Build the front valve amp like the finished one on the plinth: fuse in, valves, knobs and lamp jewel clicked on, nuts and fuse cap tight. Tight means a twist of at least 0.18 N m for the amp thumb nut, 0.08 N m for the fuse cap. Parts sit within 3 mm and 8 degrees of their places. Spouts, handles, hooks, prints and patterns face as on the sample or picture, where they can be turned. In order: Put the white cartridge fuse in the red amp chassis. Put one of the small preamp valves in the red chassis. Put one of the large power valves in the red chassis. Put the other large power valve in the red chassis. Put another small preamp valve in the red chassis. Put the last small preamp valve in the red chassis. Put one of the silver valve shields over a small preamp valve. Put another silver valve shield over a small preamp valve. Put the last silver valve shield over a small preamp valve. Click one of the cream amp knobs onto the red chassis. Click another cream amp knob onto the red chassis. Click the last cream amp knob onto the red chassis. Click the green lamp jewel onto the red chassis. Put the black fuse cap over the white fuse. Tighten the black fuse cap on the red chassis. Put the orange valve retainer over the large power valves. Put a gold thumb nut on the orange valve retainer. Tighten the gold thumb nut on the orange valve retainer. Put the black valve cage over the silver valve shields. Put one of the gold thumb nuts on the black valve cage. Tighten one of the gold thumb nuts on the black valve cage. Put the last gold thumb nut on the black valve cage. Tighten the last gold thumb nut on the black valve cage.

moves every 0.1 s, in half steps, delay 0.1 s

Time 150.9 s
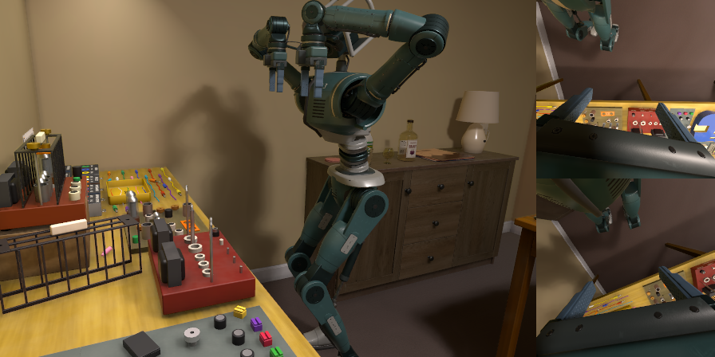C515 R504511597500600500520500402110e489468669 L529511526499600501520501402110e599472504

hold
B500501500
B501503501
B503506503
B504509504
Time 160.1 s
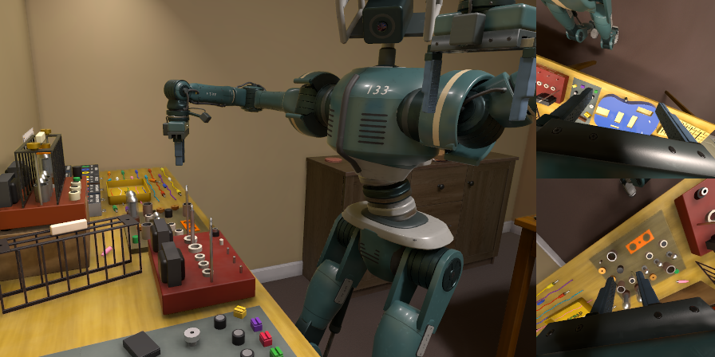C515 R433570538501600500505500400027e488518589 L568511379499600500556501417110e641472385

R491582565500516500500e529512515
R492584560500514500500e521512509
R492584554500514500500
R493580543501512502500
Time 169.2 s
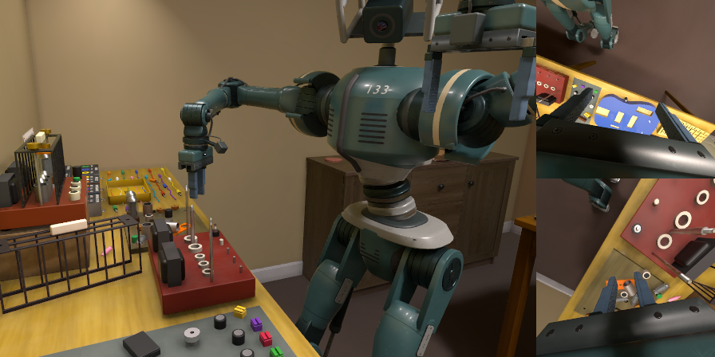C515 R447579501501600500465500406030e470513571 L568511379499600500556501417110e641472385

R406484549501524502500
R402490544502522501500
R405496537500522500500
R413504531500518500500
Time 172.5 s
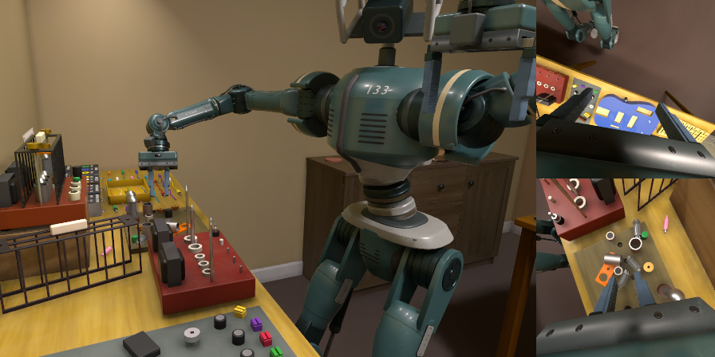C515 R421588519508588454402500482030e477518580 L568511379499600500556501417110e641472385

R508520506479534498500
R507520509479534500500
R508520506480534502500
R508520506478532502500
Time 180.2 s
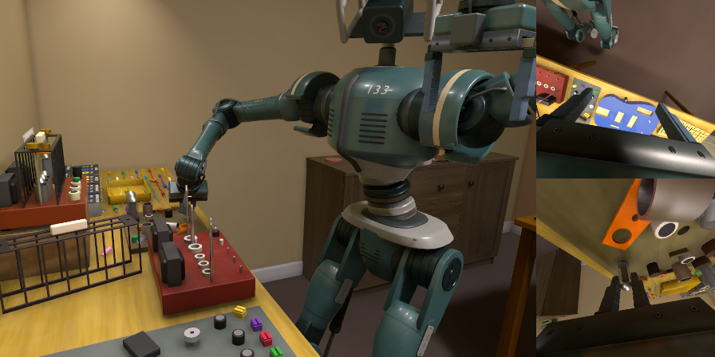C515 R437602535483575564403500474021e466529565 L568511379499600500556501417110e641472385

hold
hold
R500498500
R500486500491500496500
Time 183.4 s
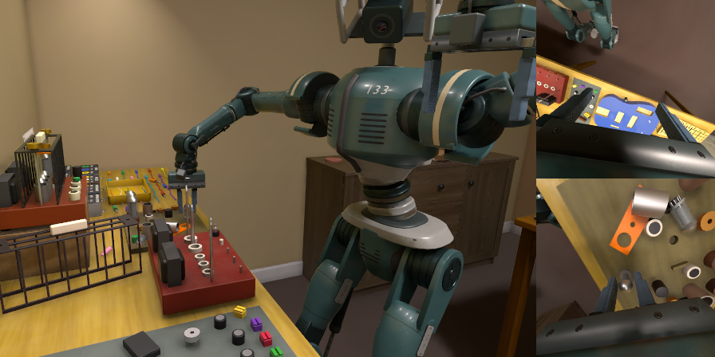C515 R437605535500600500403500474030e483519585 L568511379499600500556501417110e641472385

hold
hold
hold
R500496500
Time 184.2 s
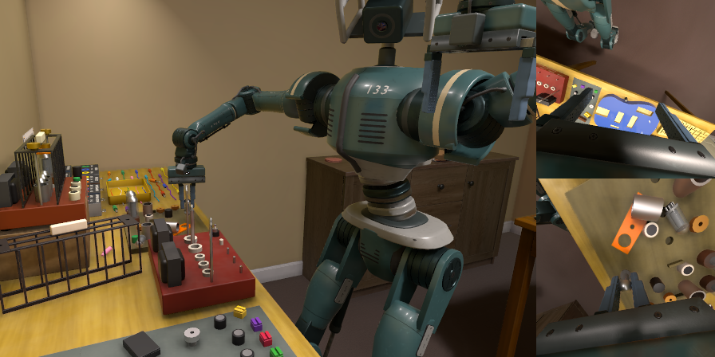C515 R438597532500600500403500474020e484518586 L568511380499600500556501417110e641472385

R542432436
R555438430
R565446428
R569452427
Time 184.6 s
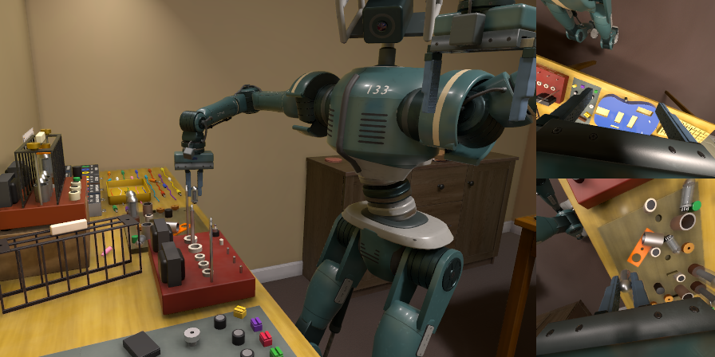C515 R449584518499600500403500474020e482518584 L568511379499600500556501417110e641472385

R566458423
R560462417e447504453
R549466407e435502433
R535468403e431502418
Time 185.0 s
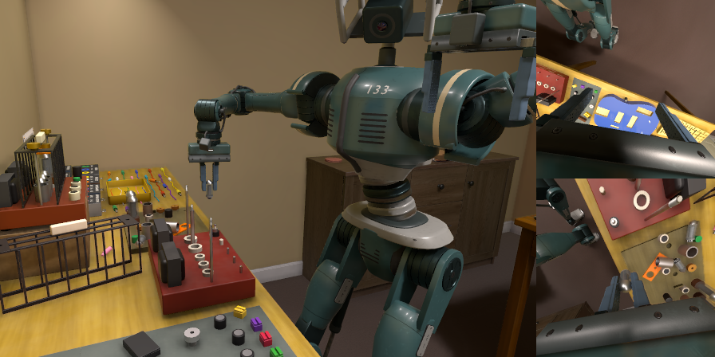C515 R461576501500600500403500474020e472519574 L568511379499600500556501417110e641472385

R523474398e431504403
R508480394e437502395
R496486391
R488492389
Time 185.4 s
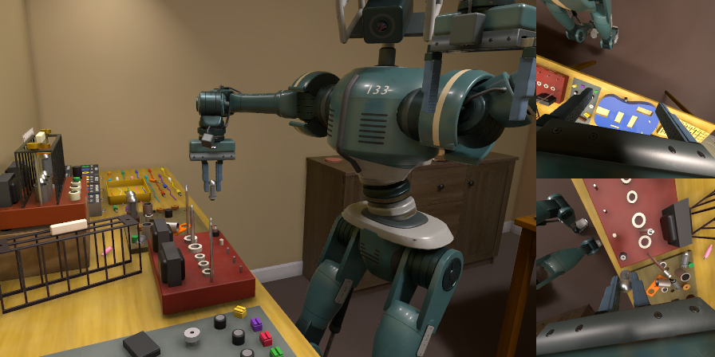C515 R464571479500600501403500474020e459520553 L568511379499600500556501417110e641472385

R484502390
R484512392
R491528403
R498544418
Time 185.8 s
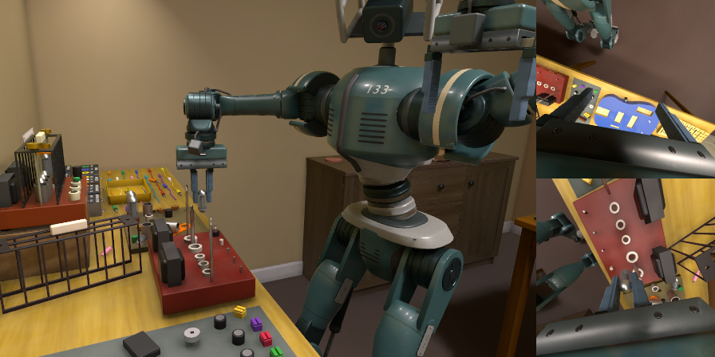C515 R461573457500600501403500474020e453522530 L568511379499600500556501417110e641472385

R501562444
R503570466
R503562487
R501548498
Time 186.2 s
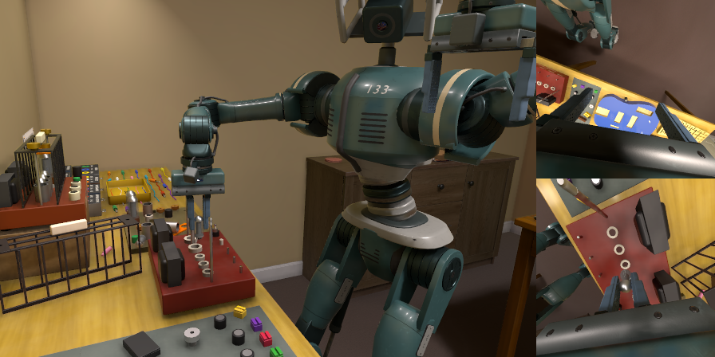C515 R461586448500600501403500474020e454528522 L568511379499600500556501417110e641472385

R498528501
R500514500
hold
R500502500
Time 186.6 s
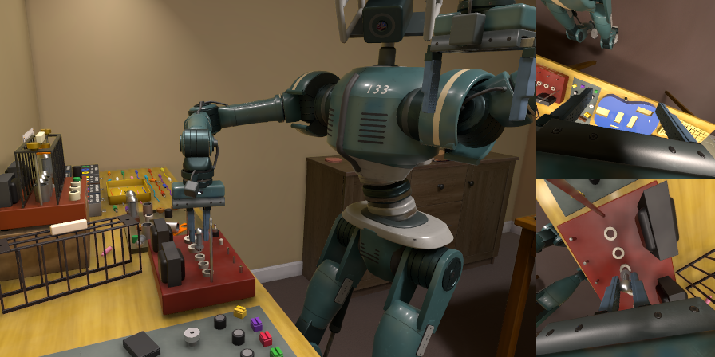C515 R461590448500600500403500474020e454530522 L568511379499600500556501417110e641472385

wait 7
R502508499
R502518499
R502522499
R502522499
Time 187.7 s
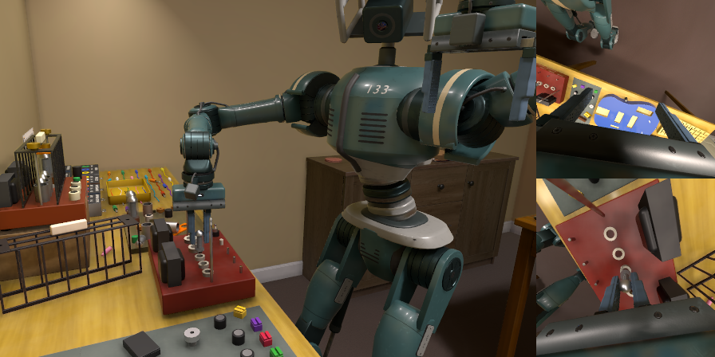C515 R461593448500600500403500474020e454531522 L568511379499600500556501417110e641472385

R500520500e500502500
R500518500
R500524500
R500530500
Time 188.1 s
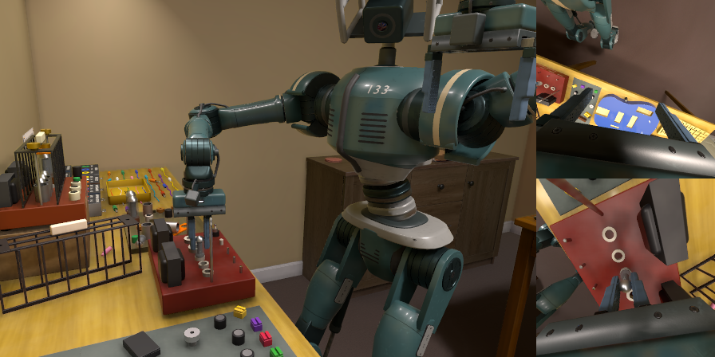C515 R461595448499600500403499474020e454531521 L568511380499600500556501417110e641472385

hold
hold
R500514500
R500500500
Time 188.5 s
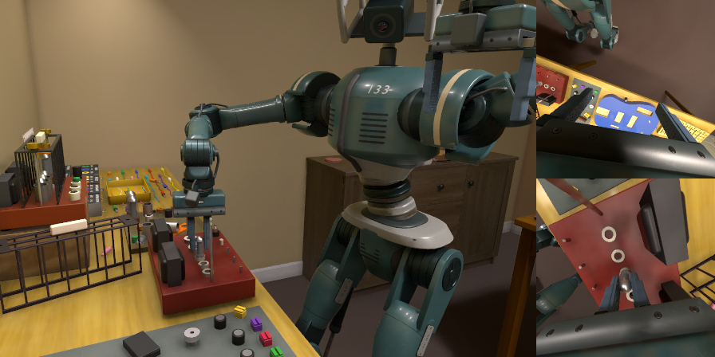C515 R461595448499600500403500474020e454531521 L568511380499600500556501417110e641472385

R500498500
hold
hold
hold
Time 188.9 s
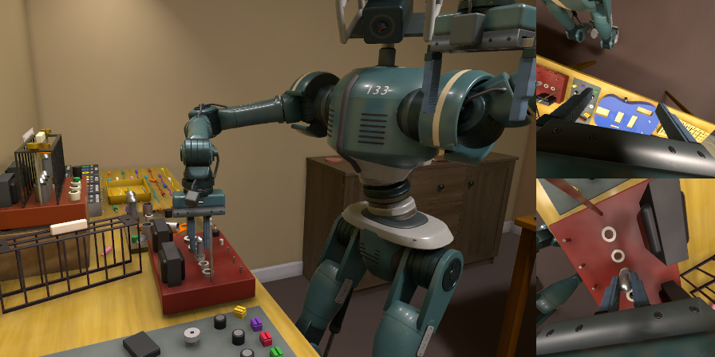C515 R461595448500600500403500474020e454531521 L568511379499600500556501417110e641472385

R502498499500500500511
hold
hold
hold
R498496501
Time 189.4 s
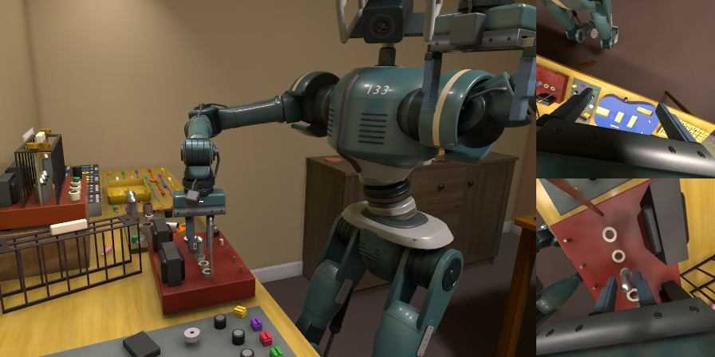C515 R462595448500600500403500474031e454531521 L568511379499600500556501417110e641472385

R498476501
R499452502
R495422505
R489404513500498500511
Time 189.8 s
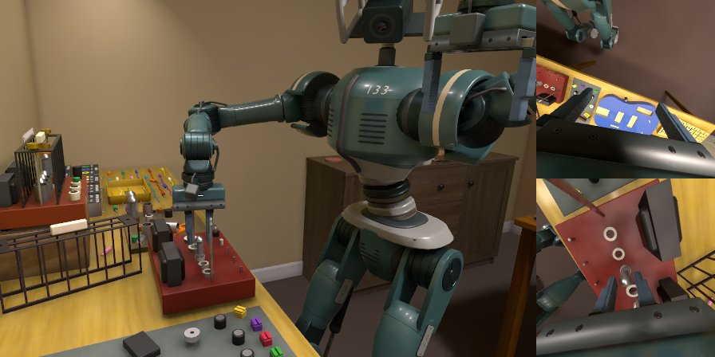C515 R461588448500600500403500474031e454527522 L568511379499600500556501417110e641472385

R474402532500494500500
R458412551502490499500
R444432568502488499500
R435452579500486500500
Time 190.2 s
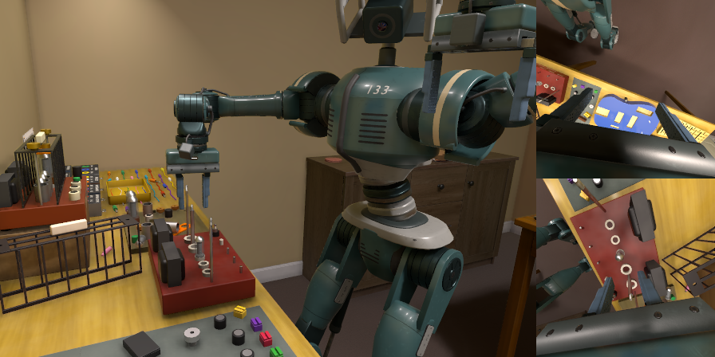C515 R455568456500600500405500469042e454519532 L568511379499600500556501417110e641472385

R429472587500484500500
R427486587500484500500
R425498590502484499500
R427506589502484499500
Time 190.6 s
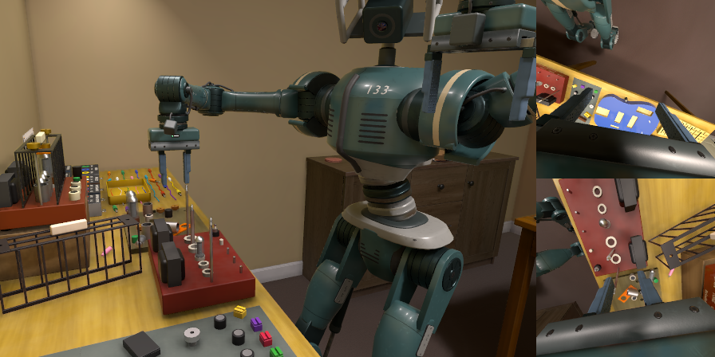C515 R440563474500600500409500459042e457518548 L568511379499600500556501417110e641472385

R427512587500484500500e520496555
R427518587500484500500
R427522587500484500500
R429528587501484502500
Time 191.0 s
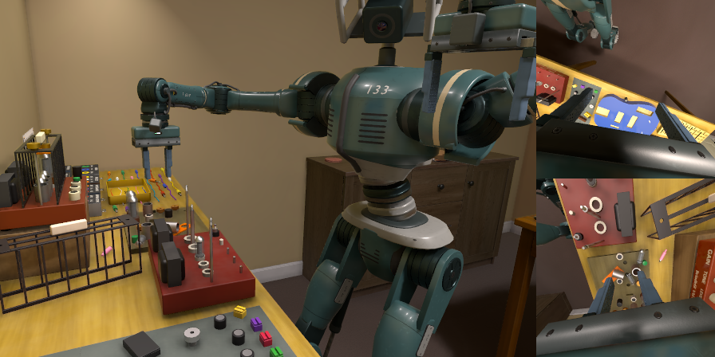C515 R425566493501600500414501449042e461518558 L568511379499600500556501417110e641472385

R430532584501484502500
R430536584500484500500
R430542584500484500500
R433544579501484502500
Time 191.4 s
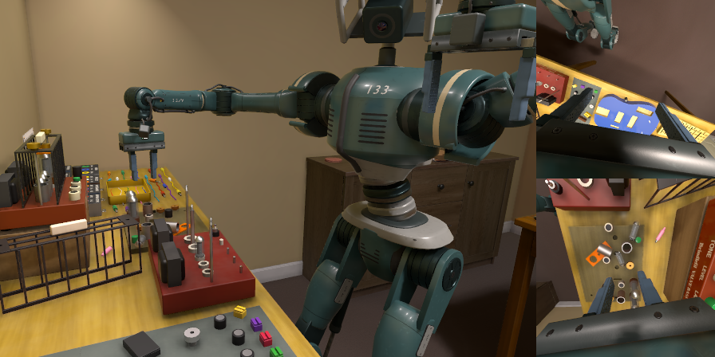C515 R410573511501600500421501439042e463520562 L568511379499600500556501417110e641472385

R443546570502486501500
R452548559500490500500
R467546538500492500500
R481540522
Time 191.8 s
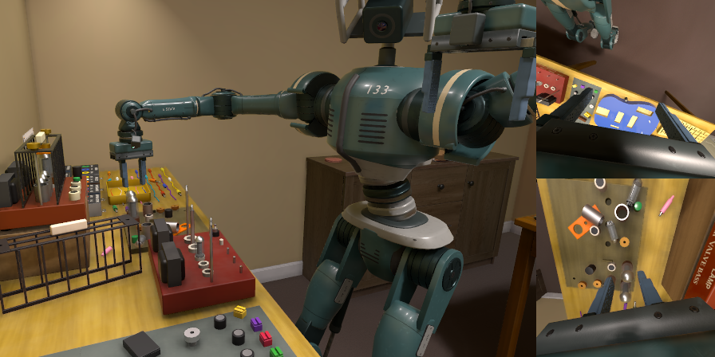C515 R399582525501600500426501433042e463523561 L568511379499600500556501417110e641472385

R492524508
R499512502
R499504498
hold
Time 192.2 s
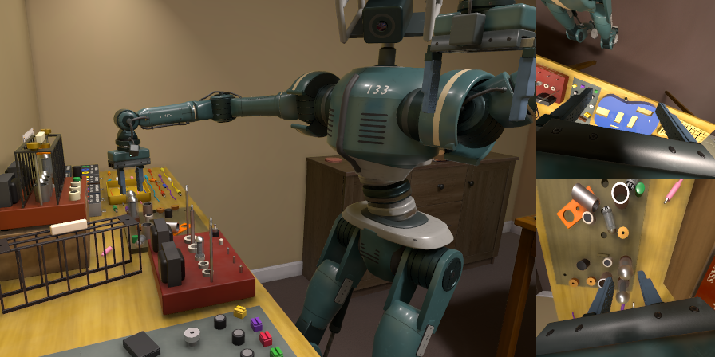C515 R397587527501600500427501431042e462524560 L568511379499600500556501417110e641472385

hold
hold
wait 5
R501514502
R501528502
